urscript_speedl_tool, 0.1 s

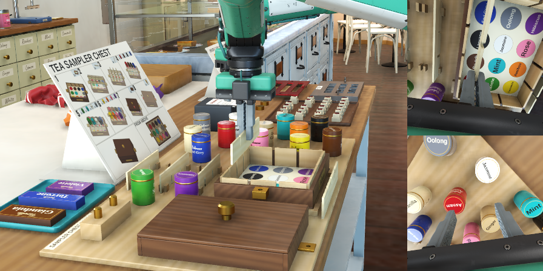R 79 314 1563, 0 100 -1, 83 0 56, 61. L 75 323 1213, 0 100 1, 95 1 -30, 3. Base. Camera 451, -1 26 97, 100 3 0

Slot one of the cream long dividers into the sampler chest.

speedl(in_tool([0.000, 0.000, 0.000, 0.00, 0.00, 0.00]), a=5) # right
rq_move(112) # right
speedl(in_tool([0.029, 0.054, 0.043, 0.00, 0.00, 0.00]), a=5) # left
rq_move(255) # left
set_base([0.000, 0.000, 0.00])
